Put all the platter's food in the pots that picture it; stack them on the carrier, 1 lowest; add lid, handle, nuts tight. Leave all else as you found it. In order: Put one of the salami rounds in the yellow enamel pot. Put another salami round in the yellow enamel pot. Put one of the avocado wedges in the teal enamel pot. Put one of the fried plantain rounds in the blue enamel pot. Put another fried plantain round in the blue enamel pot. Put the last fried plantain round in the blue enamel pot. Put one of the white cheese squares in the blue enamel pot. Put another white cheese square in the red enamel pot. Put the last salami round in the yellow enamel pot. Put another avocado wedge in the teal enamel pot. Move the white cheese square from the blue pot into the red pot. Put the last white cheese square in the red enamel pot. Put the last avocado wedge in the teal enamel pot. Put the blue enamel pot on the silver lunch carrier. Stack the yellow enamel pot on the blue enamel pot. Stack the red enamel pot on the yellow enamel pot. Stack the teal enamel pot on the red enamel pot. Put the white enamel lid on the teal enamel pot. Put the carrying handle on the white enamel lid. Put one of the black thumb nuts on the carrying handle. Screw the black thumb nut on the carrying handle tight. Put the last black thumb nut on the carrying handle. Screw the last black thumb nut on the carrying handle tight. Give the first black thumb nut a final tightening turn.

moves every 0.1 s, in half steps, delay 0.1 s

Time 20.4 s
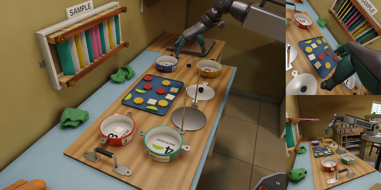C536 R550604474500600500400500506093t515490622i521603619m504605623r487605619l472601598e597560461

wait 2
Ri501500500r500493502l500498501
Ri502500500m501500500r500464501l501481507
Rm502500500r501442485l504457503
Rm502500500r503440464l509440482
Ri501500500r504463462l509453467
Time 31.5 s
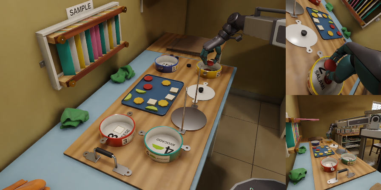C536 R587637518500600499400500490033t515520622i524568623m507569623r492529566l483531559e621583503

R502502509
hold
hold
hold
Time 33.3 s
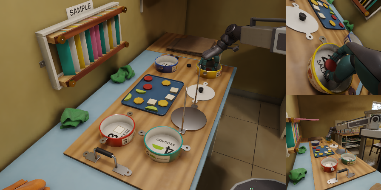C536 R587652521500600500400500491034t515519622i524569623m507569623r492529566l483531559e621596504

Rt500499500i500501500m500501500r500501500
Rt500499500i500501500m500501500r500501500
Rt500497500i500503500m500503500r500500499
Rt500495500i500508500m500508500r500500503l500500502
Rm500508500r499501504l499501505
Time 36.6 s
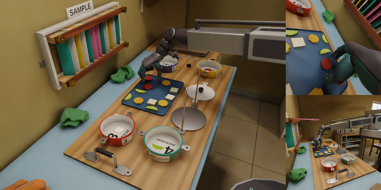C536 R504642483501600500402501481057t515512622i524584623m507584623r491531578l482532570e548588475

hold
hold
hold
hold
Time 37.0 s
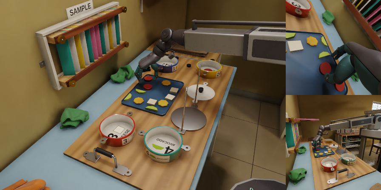C536 R503642482500600500402500481057t515512622i524584623m507584623r491531578l482532570e547588475

hold
R501502502
hold
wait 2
R500518500
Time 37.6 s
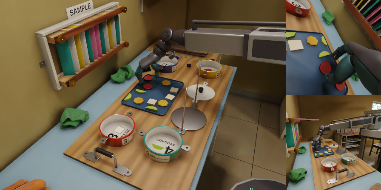C536 R503642483500600500402500481057t515512622i524584623m507584623r491531578l482532570e548588475

R500536500
R498538501
R498528501
R500522500
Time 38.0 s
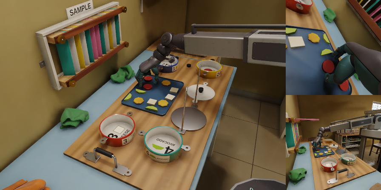C536 R503649483500600500402500481057t515512622i524584623m507584623r491531578l482532570e548594475

R499520498
R499512498
hold
Rt500504500i500497500m500496500
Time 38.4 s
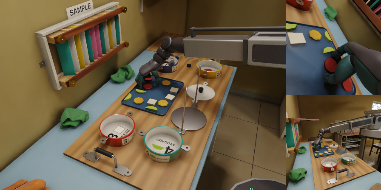C536 R503652483500600500402500481057t515512622i524584623m507584623r491531578l482532570e548596475

Rt500506500i500495500m500495500
Rm500495500
Rt500504500i500495500m500495500
Ri500495500m500495500
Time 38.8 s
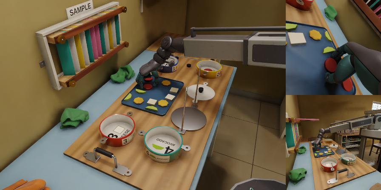C536 R503652483500600500402500481049t515515622i524579623m506579623r491531578l482532570e548596475

Ri500495500m500495500
Rt500503500i500495500m500495500
Rt500504500i500494500m500495500
Rt500504500i500495500m500495500
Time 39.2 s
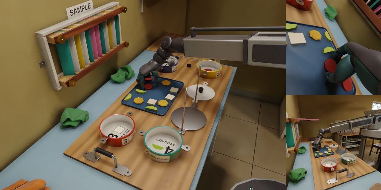C536 R503652483500600500402500481042t515516622i524572623m506573623r491531578l482532570e548596475

Rt500501500i500494500m500495500
Ri499500500m500497500
Rt501507499i499497499m500498499r500500499
Rt501511498i499496499m500497499r500499496l501500497
Rl502499496
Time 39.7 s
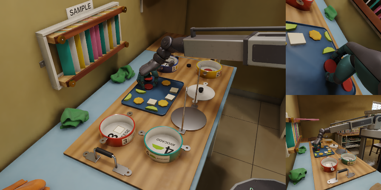C536 R503652483500600500402500481039t515516622i524570623m507571623r491531578l482532570e548596475

Ri500495499m500496499r500499496
Rr500499496l501499496
hold
Rr500499496l501500496
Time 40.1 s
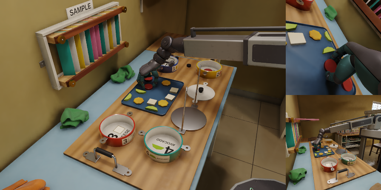C536 R503652483500600500402500481037t515517622i524569623m507570623r492530573l483531564e548596475

Ri499496500r500499496l501500497
R500488500
R503464503r500499496l500500498
R522448510
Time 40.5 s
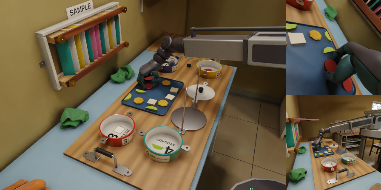C536 R504650483500600500402500481036t515518622i524569623m507570623r492529570l483531561e548593475

R551446522499502498500
R572450533499504498500t500507499r500500497
R581456538500504500500
R584464538
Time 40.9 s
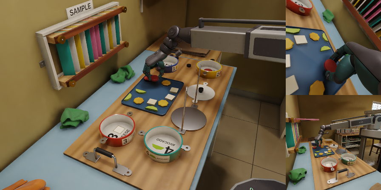C536 R515639488500600500402500483035t515519622i524569623m507569623r492529567l483531559e561584480

R587474538500502500500
R590482541499504498500
R591490543499504498500
R591498543t501508499i500494499m499495499r500501498
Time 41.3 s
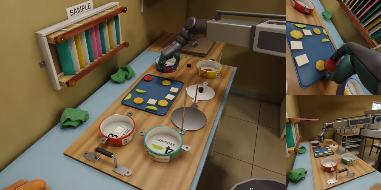C536 R535633497500600500401500485035t514519622i524569623m507569623r492529566l483531559e579580486

R591500540502504499500
R591502540
R591502540499504498500
R591504543
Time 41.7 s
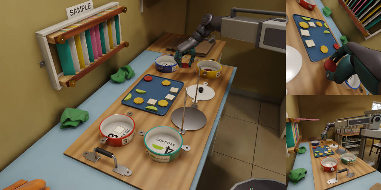C536 R555633506499600500401499487034t514519622i524568623m506568623r492529566l483531559e596580493

R591508543500502497500
R590510541502504499500
R590510541
R581510538500504497500
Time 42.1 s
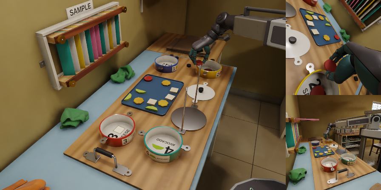C536 R576635515499600500401499490033t515519622i524568623m506568623r492529566l483531559e614582500

R565510528
R541508517
R517504507
hold
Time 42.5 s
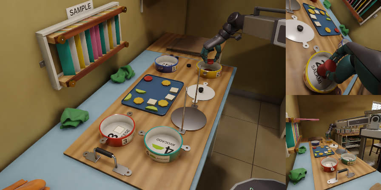C536 R588637521500600500400500491033t515519622i524567623m506568623r492529566l483531559e622583503

hold
hold
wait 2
R496498498
hold
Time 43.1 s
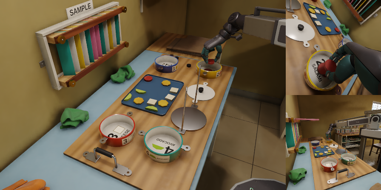C536 R588637521500600500400500491033t515519622i524567623m506568623r492529566l483531559e621583503

hold
hold
R496520498
R495542497
R496544498
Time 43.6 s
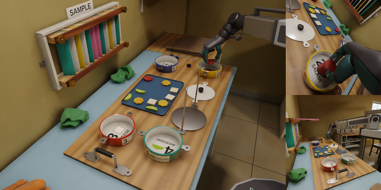C536 R588640521501600500400501491033t515519622i524567623m506568623r492529566l483531559e621587503

R497538500
R499530498
R499522498t500506499i499496499m500498499l501500500
R499512498t500502500i500499500m500499500r500500499
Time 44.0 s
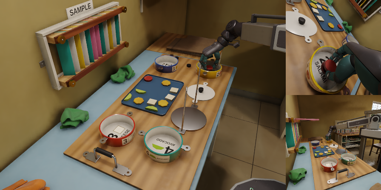C536 R587647521501600500400500491033t515519622i524567623m506568623r492529566l483531559e621592504

Rt500499500i500501500m500501500r500500501l500500501
Rr499500500l500500501
Rt500499500i500501500m500501500r500500499
Rt500499500i500501500m500501500r500500499
Rt500497500i500503500m500503500
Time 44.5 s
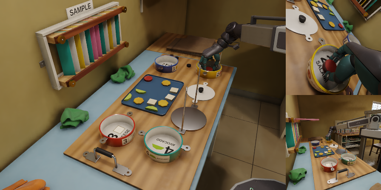C536 R587649521501600500400500491037t514517622i524569623m506569623r492529566l482530559e621593503

Rt501494500i500508500m500509500r500500503l500500502
Rt501496500i500509500m500509500r499501505l500501506
Rr499501506l500501505
Rt500501500r499502505l501500506
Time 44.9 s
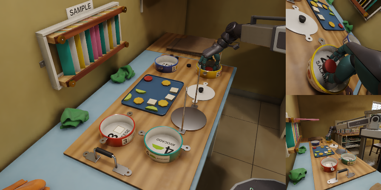C536 R587649521501600500400500491050t515512622i524578623m506578623r492530570l482531563e621593503

Rt500502500r500501503l500500505
Rt500503500r500501503l500500504
Rr500500502
Rr500500502l501501502
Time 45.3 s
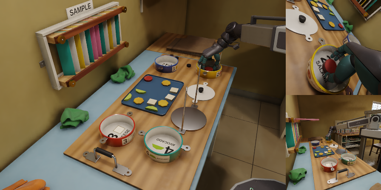C536 R587649521501600500400500491049t515515622i524579623m506579623r492531576l482531568e621593503

R496494498r500500502
R495468497l500501502
R490442495500502500500t500501500i499498500m500498500l500501502
R475446487500516500500t500504500i499495500m500495500
R456466477500530500500t500504500i500495500
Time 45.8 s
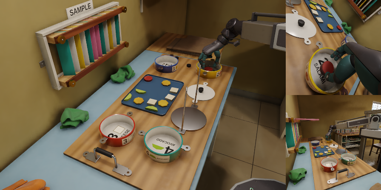C536 R586641520500600500400500493047t515516622i524578623m506578623r492531578l482532570e619585501

R445482471500536500500i500495500m500495500
R441488469501538502500t500502500
R438490469501538502500t500503500
R438492469500538500500t500501500i500499500
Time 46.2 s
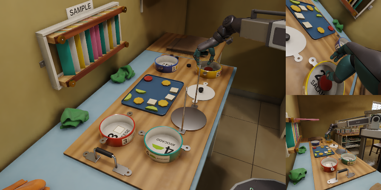C536 R575637514500600500402500520038t515520622i524572623m506572623r492531578l482532570e610583488

R437492468500538500500t500506498i500497499m500497499r500499497l501500498
R438494466503538500500t500502500i501500500m501500500r500500499l500501500
R440496468503538500500i500501500
R438496469500538500500r500500501
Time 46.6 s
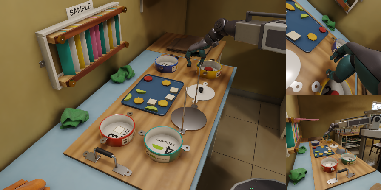C536 R561635507500600500412500547032t515523622i524571623m506571622r492531577l482532569e598581474

R437498468500540500500m500501500l500500501
R437500468500540500500
R437500468501538502500
R437500468501538502500
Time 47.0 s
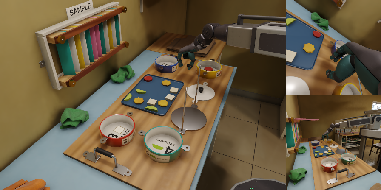C536 R548635501500600500429501571034t515523622i524572623m507572623r492531578l482532570e584581463

R437500468500538500500
R438500469500538500500
R438500469500540500500
R438502469500540500500
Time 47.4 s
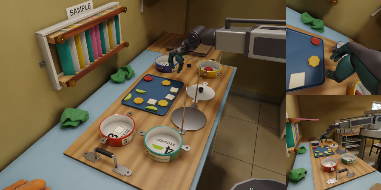C536 R535635494500600500452500588034t515523622i524572623m507572623r492531578l482532570e567581453

R438504469500538500500
R438506469500538500500
R438506469500538500500
R438508469500538500500
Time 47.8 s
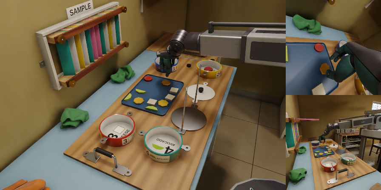C536 R522636487500600500479500598034t515523622i524572623m507572623r492531578l482532570e549582446

R440510471500540500500
R440512471500540500500
R438512469500538500500
R440514468500538500500
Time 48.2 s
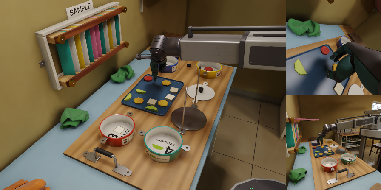C536 R509638480500600500509500600034t515523622i524572623m507572623r492531578l482532570e529585440

R441516469500538500500
R442516471500536500500
R449514476500532500500
R460510482497524500500
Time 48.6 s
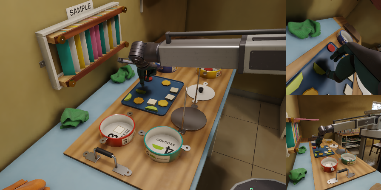C536 R497641474500600501536499593034t515523622i524572623m507572623r492531578l482532570e511588436

R478506490497514500500
R495502497500504500500
R500500500
hold
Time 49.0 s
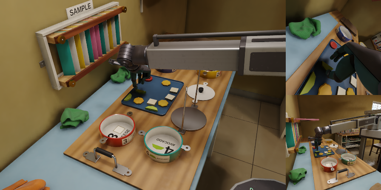C536 R493642472500600500544500590034t515523622i524572623m507572623r492531578l482532570e507589436

hold
hold
R501500502
hold
hold
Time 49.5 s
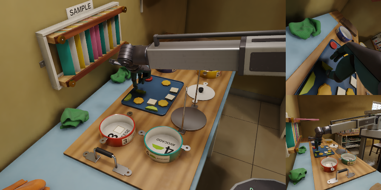C536 R493642472500600500544500590034t515523622i524572623m507572623r492531578l482532570e507589436

hold
R503520500500502500500
R504538499500504500500
R503538500
R503528500
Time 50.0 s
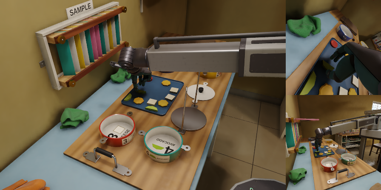C536 R494647472500600500545500589034t515523622i524572623m507572623r492531578l482532570e507594436

R503522500
R500518500
hold
hold
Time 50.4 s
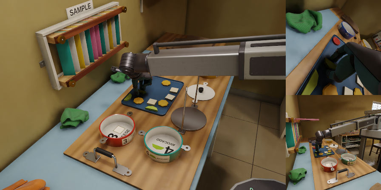C536 R494652472500600500545500589034t515523622i524572623m507572623r492531578l482532570e507597436

Rt500502500i500499500m500499500
Rt500505500i500496500m500496500
Rm500496500
Rt500505500i500496500m500496500
Rt500505500i500496500m500496500
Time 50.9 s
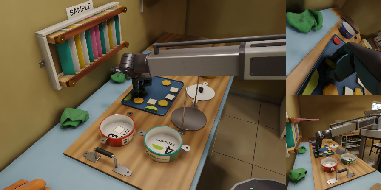C536 R494652472500600500545500589026t515527622i524568623m507568623r492531578l482532570e507597436

Rt500505500i500496500m500496500
Rt500505500i500495500m500496500
Rt500505500i500495500m500496501
R498504501t500501499i500499500m500495500
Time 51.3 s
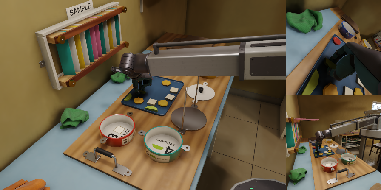C536 R494652472500600500545500589019t515529623i524563623m507564623r492531578l482532570e507597436

Rt500505498i500499500m500499499r500500499
Rt501510497i499497499m499498498r500499496l501499497
Rl502499496
Ri499496499m500497499r500499496
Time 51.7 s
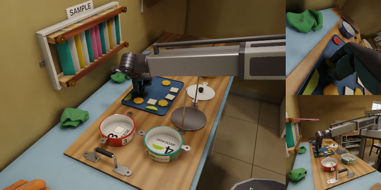C536 R494652472500600500545500589017t515531622i523563623m506564623r492531576l482532568e507597436

Rt501508498m500496499r500499496l502499496
Rr500499496l501499496
Rr500499496l501499496
Rr500499496l501500497
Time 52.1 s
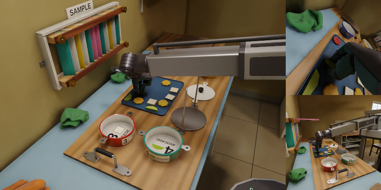C536 R494652472500600500545500589017t515531622i523563623m506563623r492529571l483530562e507597436

R500498500r500499496l501500498
R500476494
R504450483t500506498m500497499r500500497l500501499
R513440454500498500500t500505499i500497500m500498499l500501500
R520444423500494500500r499501498l500501501
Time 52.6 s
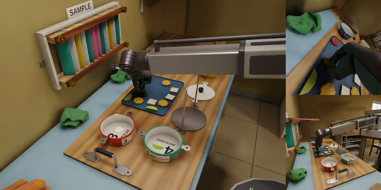C536 R495645469500600500545500589017t515531622i523563623m506563623r492529568l483531560e509589432

R523450408500492500500r499501499l500500502
R525460401499492498500t500507498i500496499m500497499
R525472398499494498500t501508498i500495499m500496499r500500498l501500501
R526482397500494500500t501509498r500500497l501500500
